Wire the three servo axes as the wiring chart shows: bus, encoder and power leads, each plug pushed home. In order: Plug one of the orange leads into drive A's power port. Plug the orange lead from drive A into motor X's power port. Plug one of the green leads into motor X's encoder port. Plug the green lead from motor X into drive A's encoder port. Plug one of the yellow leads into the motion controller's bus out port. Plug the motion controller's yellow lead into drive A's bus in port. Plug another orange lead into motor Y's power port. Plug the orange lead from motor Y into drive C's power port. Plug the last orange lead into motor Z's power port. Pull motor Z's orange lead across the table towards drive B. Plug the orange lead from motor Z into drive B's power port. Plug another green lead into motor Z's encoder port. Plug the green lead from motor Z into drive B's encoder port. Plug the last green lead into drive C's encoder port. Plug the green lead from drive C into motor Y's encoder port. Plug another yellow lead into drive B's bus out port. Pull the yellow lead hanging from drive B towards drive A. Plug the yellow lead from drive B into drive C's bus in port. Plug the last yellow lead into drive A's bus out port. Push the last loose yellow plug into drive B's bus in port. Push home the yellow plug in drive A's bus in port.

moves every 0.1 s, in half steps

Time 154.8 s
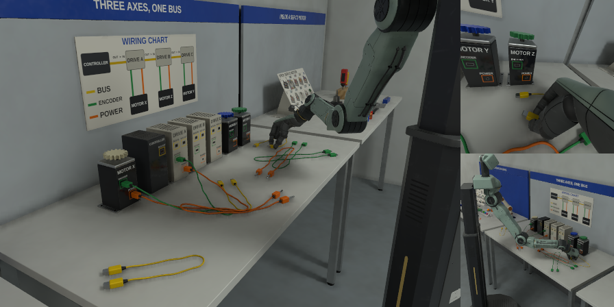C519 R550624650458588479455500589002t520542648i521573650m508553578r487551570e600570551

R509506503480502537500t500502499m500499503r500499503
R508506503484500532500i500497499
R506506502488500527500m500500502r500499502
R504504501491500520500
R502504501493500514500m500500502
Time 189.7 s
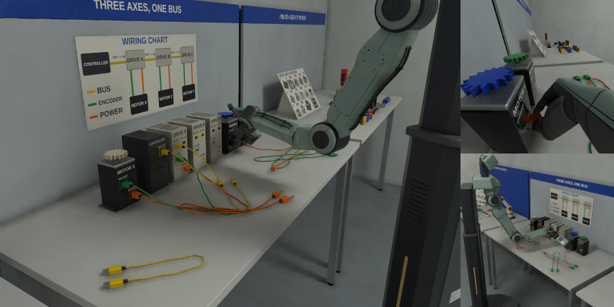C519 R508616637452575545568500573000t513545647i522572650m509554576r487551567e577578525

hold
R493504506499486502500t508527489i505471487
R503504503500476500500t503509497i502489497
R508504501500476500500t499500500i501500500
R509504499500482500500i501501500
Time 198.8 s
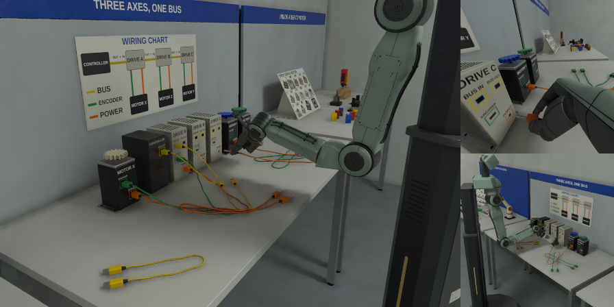C519 R506615601442574534550500587003t520540648i522570650m508554576r487552568e594587503

R486510508t503508498i501492498m500500499
Rt502506498i500494498
hold
hold
hold
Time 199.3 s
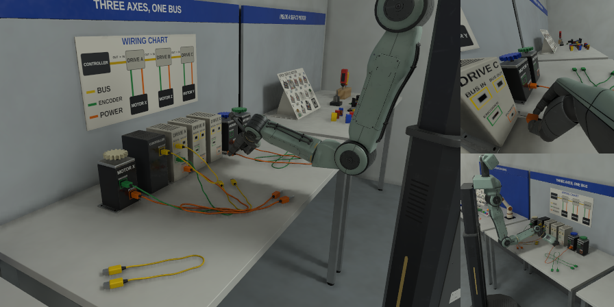C519 R503616603442574535552500586004t521539648i521571650m508554575r487552568e592586504

R495502502498502499500
R491502507498504499500
R488500509
R489500507500502500500
R490500505
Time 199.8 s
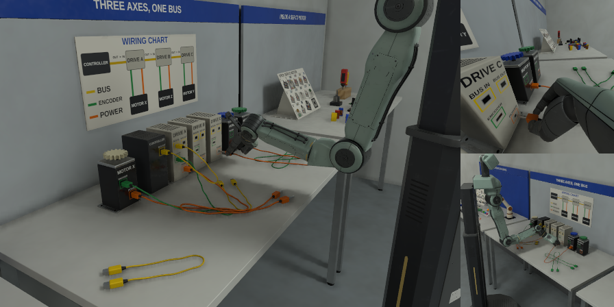C519 R500617605443574536554500584004t521539648i521571650m508554575r487552568e589586506

R492500505
R492500505
R494500504
R497500503
hold
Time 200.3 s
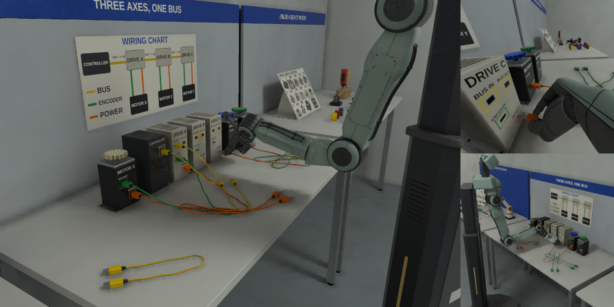C519 R499617606443574536554500584004t521539648i521571650m508554575r487552568e587585508

hold
R493500502500502500500t501509498i501491497m500500501
R488498504500504500500t502515496i502485495m500500502r500499501
R485498505500506500500t502517495i503483494m500500501
R483500506500508500500
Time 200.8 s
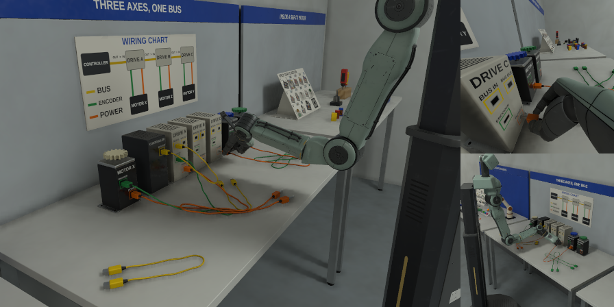C519 R497617607445574538557500582003t519540648i521570650m508554576r487551568e585584509

R480500508500510500500t504521493i504478492r500500499
R480500508500510500500t505524491i504475489
R481500506500508500500t505528489i505471487
R481500506500506500500t507532487i506468485
R479500510t508535485i507464482
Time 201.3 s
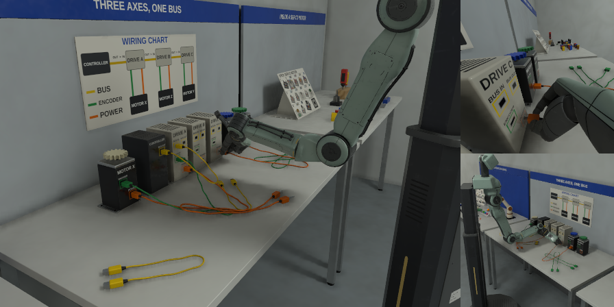C519 R495617608449575542564500577001t517542647i522570650m508554576r487551567e579582511

R479502511t509536483i507462480m500500499
R475502510499502502500t507536483
R476502506500508500500
R478502507502504501500
R482502508501496503500
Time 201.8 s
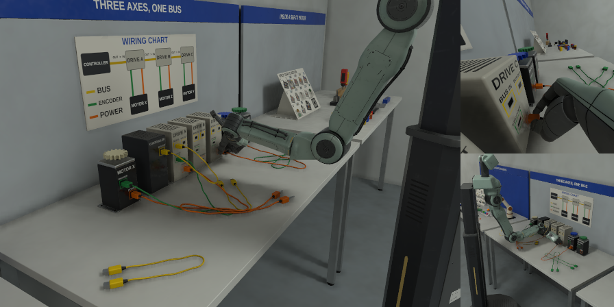C519 R492617609450574544566500575001t516543647i522571650m508554575r487551567e575581513

R479502510499498502500
R477502511500502500500
hold
hold
R488504509501488503500t506527490i505470487
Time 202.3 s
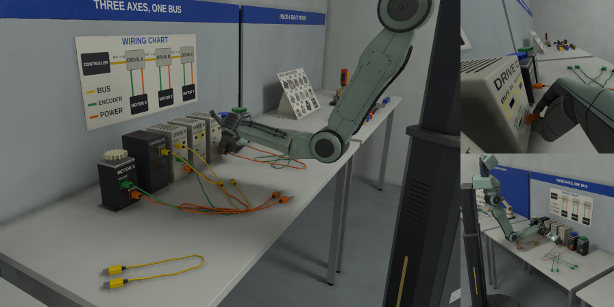C519 R492617609450575544567500575000t515543647i522571650m508554575r487551567e574580514

R498502506501478503500t502509498i501489497
R503502503500476500500t499500500i499500500
R506502502500480500500t499500499i500501500
R506504500
R504502499502496501500t499501499i500501500
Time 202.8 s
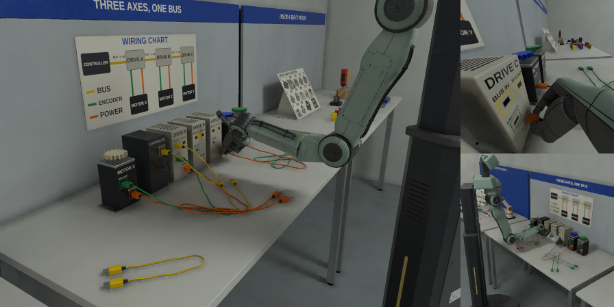C519 R493617609444574536554500584005t516539647i522573650m508554575r487551567e581583511

Rt499499499i499503499
Rt501494500i499507499m500498503r500499503
Rt502493501m500499505r500498507
Rt503494502m500497507r500497508
Rt502498502m500500510r500499507
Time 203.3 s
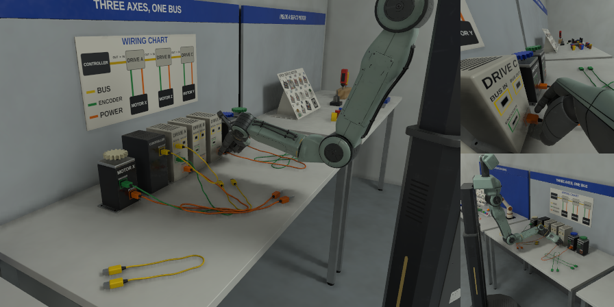C519 R493617609443574536554500584015t518532648i521580649m508551582r487548575e582583511

Rt502500501i500500501m500500505r500500505
R498500499m500500503r500500504
R499500497m499500503
hold
hold
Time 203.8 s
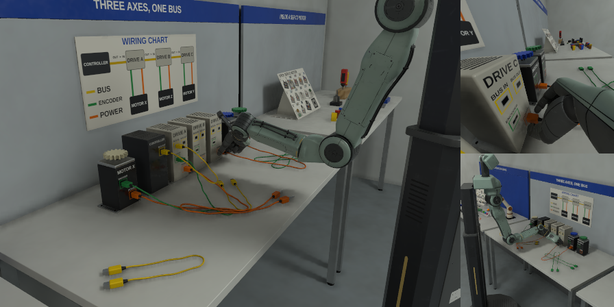C519 R493617609443574536554500584014t519532649i521580650m508551588r487548580e582583511

R510492497498498499500m500501501
R522484491499496497500
R532474482496494492500
R538468471495488485500
R538466454491480478500
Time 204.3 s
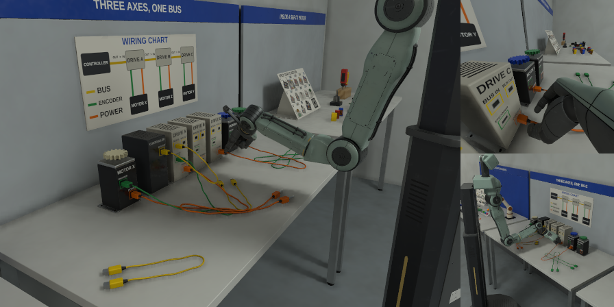C519 R501611603447580530547499588015t519532649i521580650m508552589r487548580e587585508

R536466437490472469500
R533468421489462460500
R529472408489456453500
R525474403493454450500
R523482398496452447500
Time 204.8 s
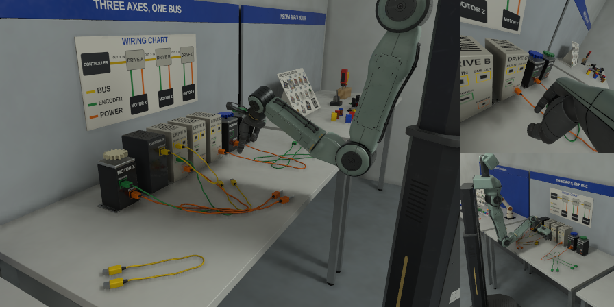C519 R511604578478597509510493599015t519533649i521580650m508552589r487548580e592586503

R521490395499450444500
R521494395503450446500
R522500393507452447500
R522508393510452448500
R523512398513452452500
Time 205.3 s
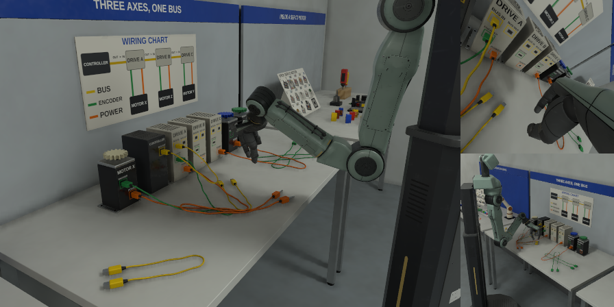C519 R519603549523596517461493592015t519533649i521580650m508552589r487548580e596587496

R523518402516454457500
R523520413516460463500
R524522422516464468500
R520526433514468473500
R519528443513472477500
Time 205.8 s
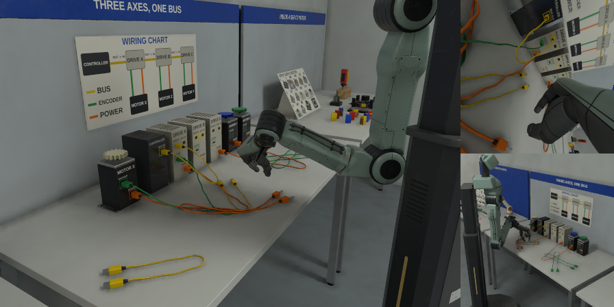C519 R526608529540581543430497571015t519533649i521580650m508552589r487548580e607588493

R517526453511476481500
R514526462509482486500
R509526476505488491500
R507524486502492494500
R505514493
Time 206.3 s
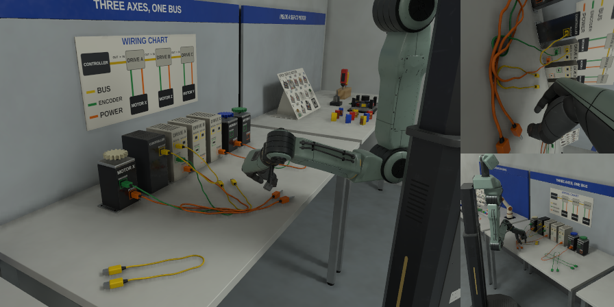C519 R529615522541573555420500560015t519533649i521580650m508552589r487548580e613588494

hold
hold
hold
R510500497
R521504495
R525516496501502498500
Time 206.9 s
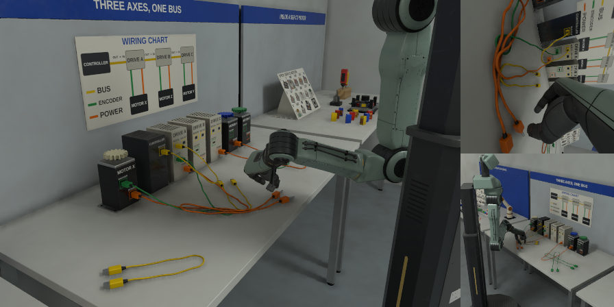C519 R531615521541573554420500561015t519533649i521580650m508552589r487548580e616588495

R523526496
R516532497
R507532498
R500524500
R500516500
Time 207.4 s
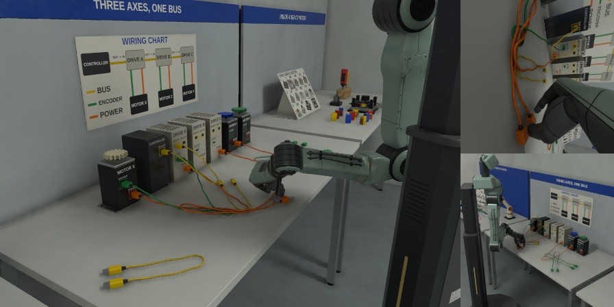C519 R535623520542573554421500561015t519533649i521580650m508552589r487548580e619587496

hold
hold
R500500500
hold
Rt500502500i500497500
Rt500506500i500494500
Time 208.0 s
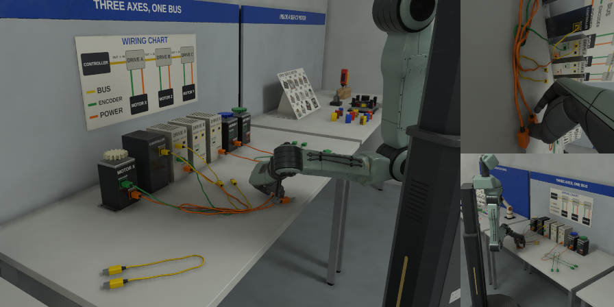C519 R535624520542573554421500561014t519533649i521580650m508552589r487548580e619587496

Ri500494500
Rt500505500i500493500
Rt500505500i501494500
Rt500505500i501493500
Rt500504498i501495498
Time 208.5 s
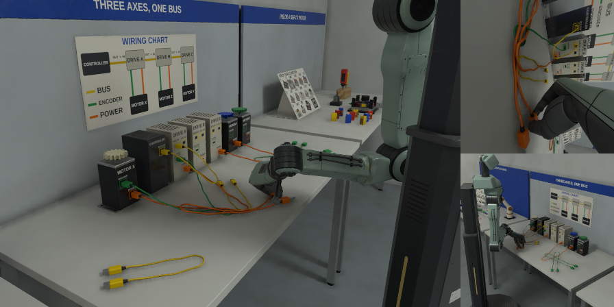C519 R535624520542573554421500561004t519539650i521572651m508552589r487548580e619587496

Rt501510496i502489495m500500497r500500497
Rt502517494i503483493m500500496r500500496
Rt502518494i503483494
Rm500500496r500500496
Rm500500496
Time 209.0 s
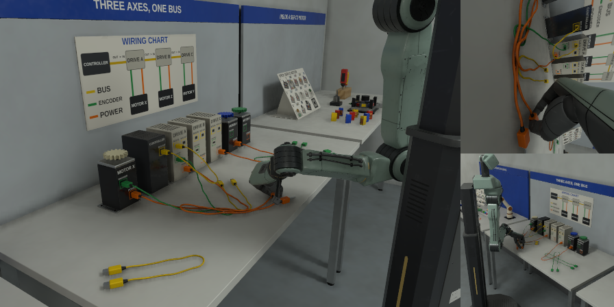C519 R535624520542573554421500561002t519540648i522570650m508552585r487548575e619587496

Rm500500496r500500497
Ri502483494m500500496r500501497
hold
Rt503517495m500500496r500501497
hold
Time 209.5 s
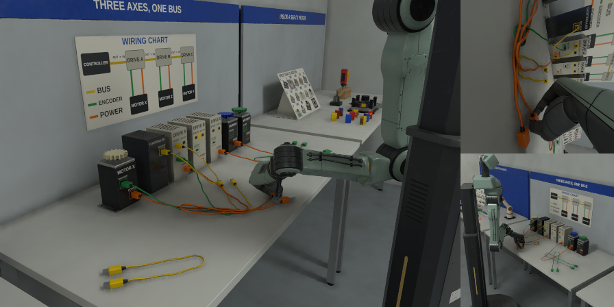C519 R535624520542573554421500561002t519540648i521570650m508553578r487550570e619587496

Rm500501497r500501497
R499500502
R502494511
R502486524499498496500r500502499
R497476537502492490500
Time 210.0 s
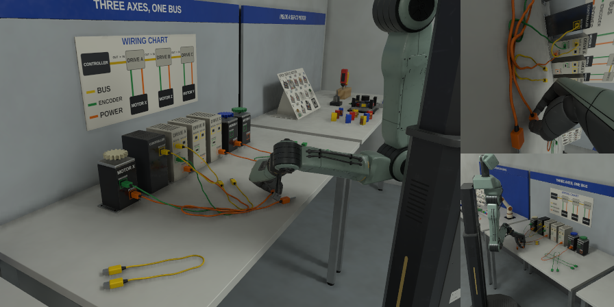C519 R535622524543572554420502560003t519540648i521571650m508554576r487552567e620587496

R489466547502488484500
R481460557503482474500
R474456565503474467500
R476458570504468465500
R481460574504464465500
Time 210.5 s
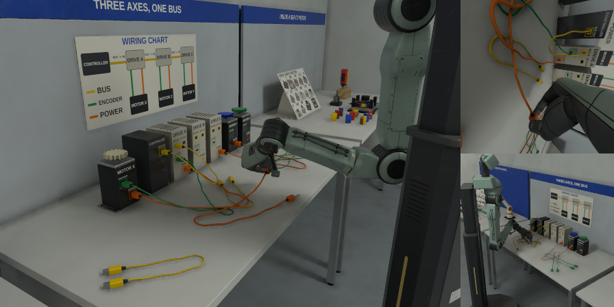C519 R530610542548558566412525541003t519540648i521571650m508554576r487552567e613588493

R486464578502462465500
R491470582501462468500
R496476586502462471500
R499480591501462473500
R505484596501462475500
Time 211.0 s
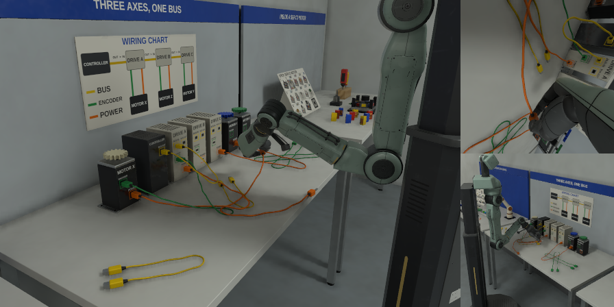C519 R528602567536545582415552509003t520540648i521571650m508554576r487552567e607588493

R510488600499462474500
R513492603498462476500
R513496603499464478500
R518502607499466478500
R521506612499466478500
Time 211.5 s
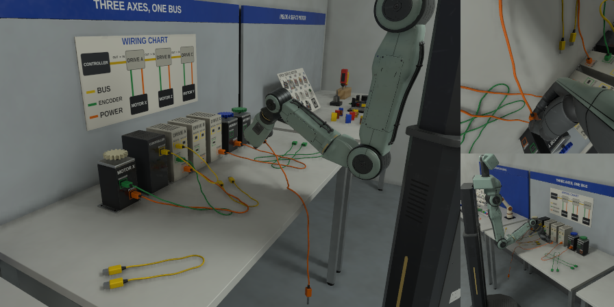C519 R532601597516540590430569481003t520540648i521571650m508554576r487552567e600588499

R521510616499466480500
R522514619499466480500
R522518619500466483500
R521522618499466485500
R517526611499468485500
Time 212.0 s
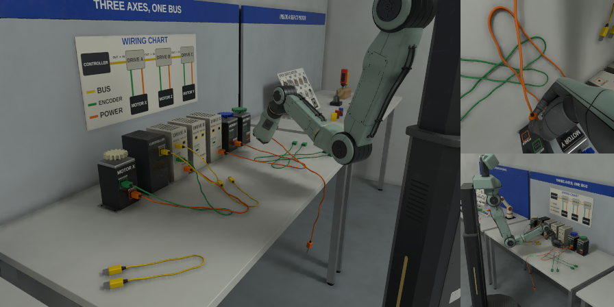C519 R537606630493540591453579461003t520540648i521571650m508554576r487552567e592584518

R512528600500470487500
R504530587502474490500
R498530574501478492500
R494528557500482494500
R489526543499486497500
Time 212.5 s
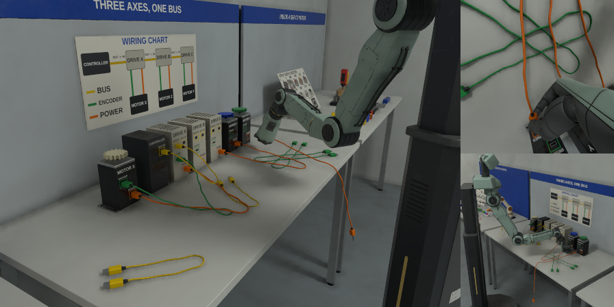C519 R537614651477541588467582454003t520541648i521571650m508554576r487552567e589577536

R483524528499490497500
R485518518
R489510507500498500500
hold
hold
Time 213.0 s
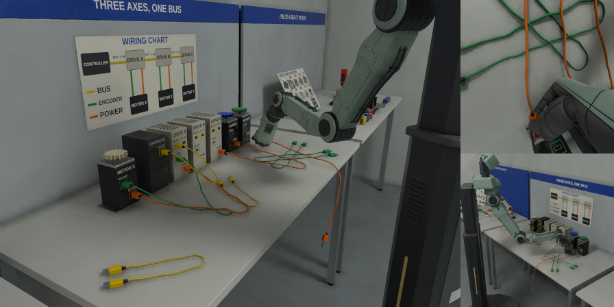C519 R534618655474541587470583452003t520541648i521571650m508554576r487552567e587574541

hold
hold
hold
hold
hold
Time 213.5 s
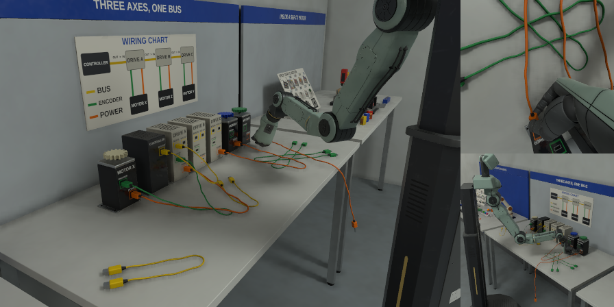C519 R534618655474541587470582452003t520541648i521571650m508554576r487552567e587574541

hold
hold
hold
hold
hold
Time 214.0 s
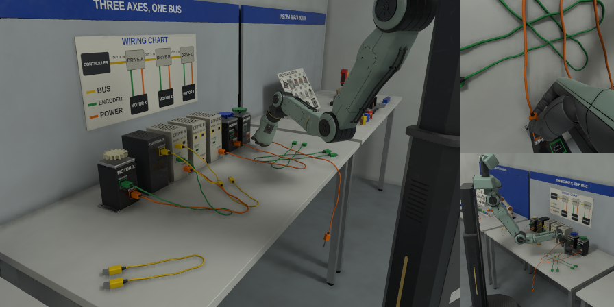C519 R534618655473541587470582452003t520541648i521571650m508554576r487552567e587574541

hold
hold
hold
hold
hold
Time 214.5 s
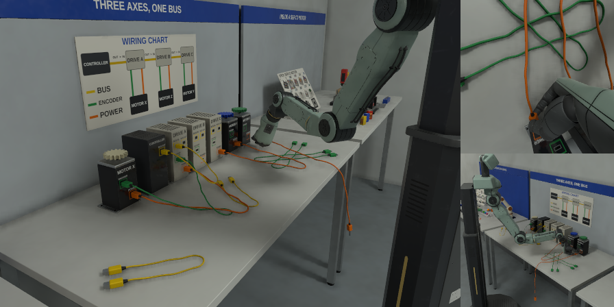C519 R534618655474541587470582452003t520541648i521571650m508554576r487552567e587574541

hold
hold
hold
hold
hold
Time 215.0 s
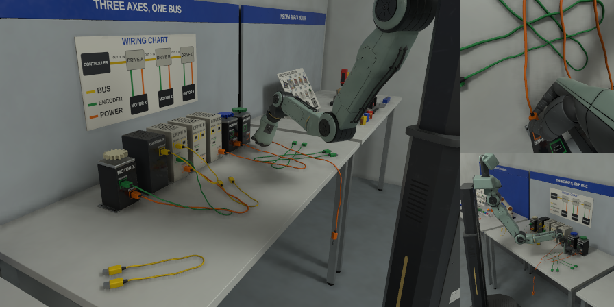C519 R534618655474541587470582452003t520541648i521571650m508554576r487552567e587574541

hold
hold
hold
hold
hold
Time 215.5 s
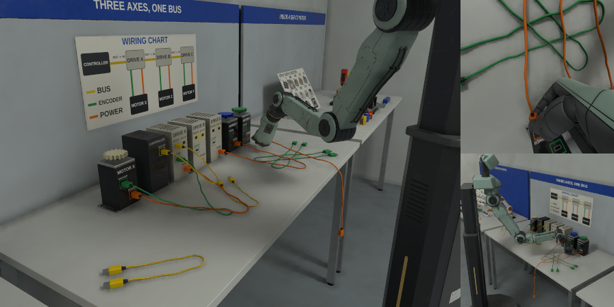C519 R534618655474541587470582452003t520541648i521571650m508554576r487552567e587574541

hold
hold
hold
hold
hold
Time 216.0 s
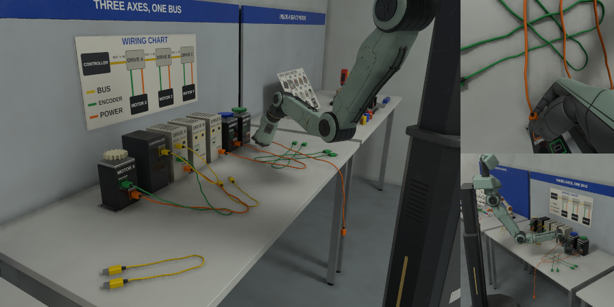C519 R534618655474541587470582452003t520541648i521571650m508554576r487552567e587574541

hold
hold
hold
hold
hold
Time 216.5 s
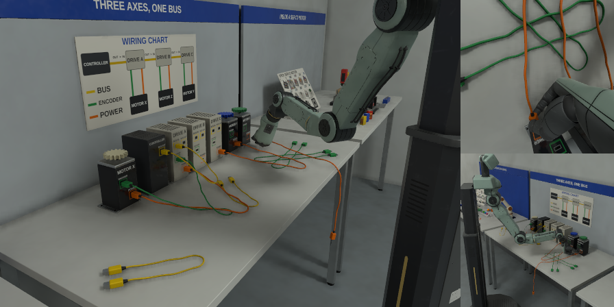C519 R534618655474541587470582452003t520541648i521571650m508554576r487552567e587574541

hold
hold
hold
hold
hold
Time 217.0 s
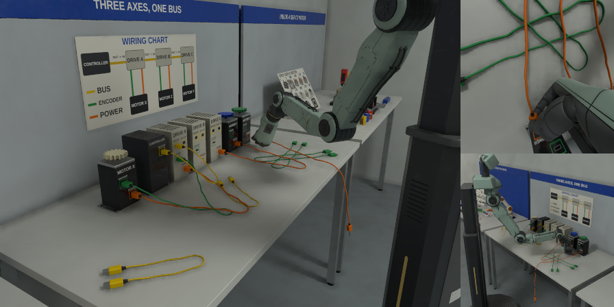C519 R534618655474541587470582452003t520541648i521571650m508554576r487552567e587574541

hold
R496500505500498500500
R492498510500496500500
R490498511
R488500509500498500500
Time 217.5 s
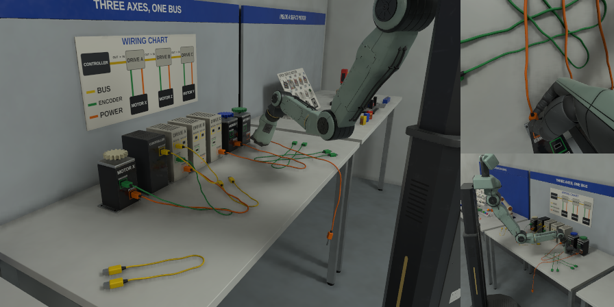C519 R532618657472541587471582451003t520541648i521571650m508554576r487552567e586573543

R489500507
R492500505
R492500504
R492498504
hold
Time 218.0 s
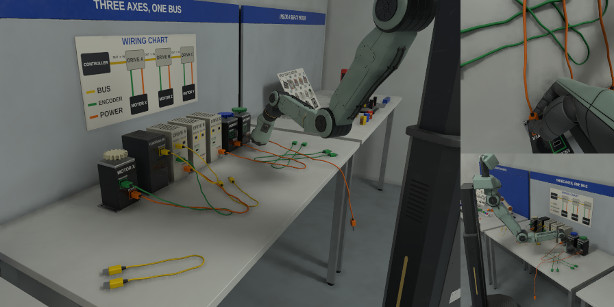C519 R530617658472541587471583451003t520541648i521571650m508554576r487552567e585571545

hold
hold
R500500500
hold
R499500502
